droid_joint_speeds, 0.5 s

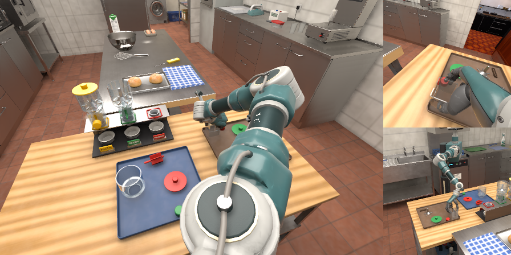R joints 78 102 -119 80 -132 61 -22, 196 -778 76, 26 -36 -89, -81 -58 0, 55, tips 15 11 124, 24 80 125, 7 81 125, -10 40 64, -21 39 57. Torso joints 765. Base. Head -71 42. Camera 77 -86 673, 24 -70 -67, -95 -32 0

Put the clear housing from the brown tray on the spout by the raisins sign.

[0.01, 0.06, 0.09, 0.05, -0.01, 0.07, -0.07, 0.58, 0.000, 0.003, -0.001, 0.000, -0.005, 0.000, 0.000, -0.003, 0.000, 0.000, 0.000, -0.008, 0.000, 0.002, -0.007, 0.000, 0.000, 0.000, 0.000, 0.00, 0.00]
